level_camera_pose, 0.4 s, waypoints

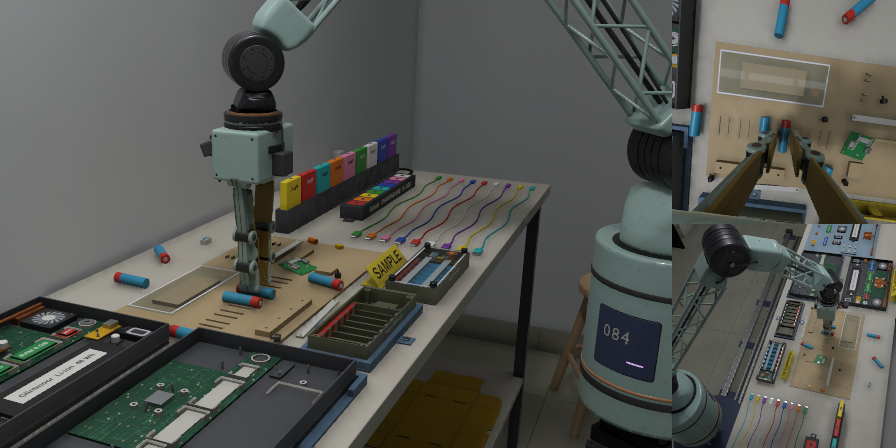R -122 433 1201, 0 100 0, 40 0 92, 25. Base. Camera 1299, 1 28 96, 100 -2 0
R470608550500600500540500592025 B500500500

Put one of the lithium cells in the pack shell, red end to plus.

R469611550500600500540500592025 B501500500
